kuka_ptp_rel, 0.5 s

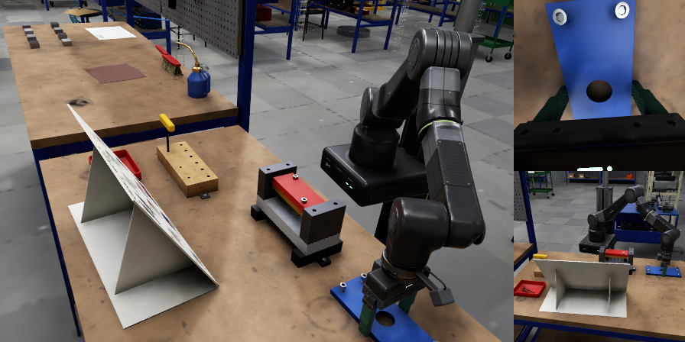R joints -62 61 52 1 67 -36, 430 559 14, -1 0 -100, 99 14 -1, 90. Torso joints 457. Base. Camera 881 934 624, -35 -78 -51, -93 37 6

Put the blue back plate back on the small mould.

PTP_REL {A1 0.22, A2 -6.57, A3 -3.16, A4 -0.01, A5 9.67, A6 -0.17}
GRIP(80.0)
